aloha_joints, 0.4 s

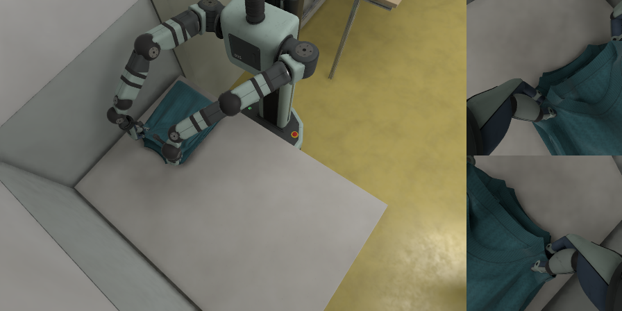R joints 108 10 5 56 12 -56 -17, 563 -275 59, -66 3 -75, 75 1 -66, 3, tips 15 28 107, 20 44 106, 4 42 106, -11 40 103. L joints 92 -20 37 26 37 -57 2, 557 -91 58, -62 -37 -69, -74 -1 67, 3, tips 12 -27 106, 16 -43 106, 3 -43 106, -11 -40 103. Torso joints 718. Base. Camera 698 488 1154, -23 -30 -93, -60 79 -11
[1.604, -0.344, 0.637, 0.447, 0.640, -1.003, 0.029, 0.04, 0.012, -0.027, 0.106, 0.016, -0.043, 0.106, 0.003, -0.043, 0.106, -0.011, -0.040, 0.103, 1.885, 0.177, 0.080, 0.969, 0.204, -0.985, -0.292, 0.03, 0.015, 0.028, 0.107, 0.020, 0.044, 0.106, 0.004, 0.042, 0.106, -0.011, 0.040, 0.103, 0.718, 0.000, 0.000, 0.000]

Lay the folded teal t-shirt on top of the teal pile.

[1.602, -0.342, 0.619, 0.453, 0.601, -1.000, 0.059, 0.00, 0.015, -0.053, 0.097, 0.016, -0.029, 0.100, 0.004, -0.036, 0.103, -0.011, -0.038, 0.102, 1.869, 0.176, 0.079, 0.942, 0.201, -0.996, -0.292, 0.00, 0.014, 0.056, 0.097, 0.017, 0.032, 0.101, 0.004, 0.035, 0.102, -0.011, 0.038, 0.102, 0.719, 0.000, 0.000, 0.000]
